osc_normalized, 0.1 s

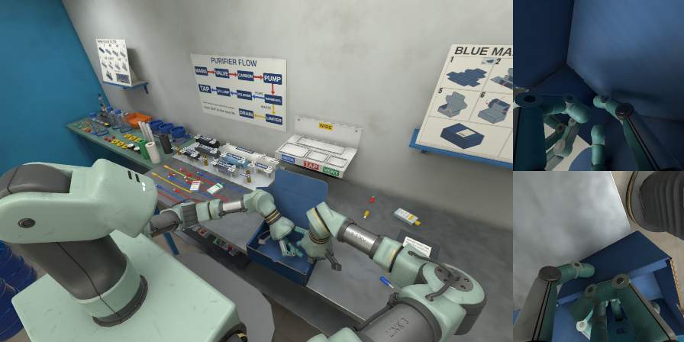R 478 -102 59, 11 10 -99, -52 85 3, 13, tips 0 -16 139, -18 -12 93, -5 5 143. L 486 -51 32, -11 -75 -65, 20 63 -75, 9, tips 0 0 146, 17 -9 109, -16 -9 108. Base. Camera 22 -253 784, 63 50 -59, 57 -82 -8

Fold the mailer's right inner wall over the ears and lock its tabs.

[-0.007, 0.000, -0.024, 0.000, 0.000, 0.000, 1.00, 0.000, 0.030, -0.013, -0.007, 0.010, 0.007, 0.000, 0.000, 0.000, -0.001, -0.002, 0.001, 0.000, 0.000, 0.000, 0.86, 0.000, 0.000, 0.000, 0.000, 0.000, 0.000, 0.000, 0.000, 0.000, 0.000, 0.000, 0.000]
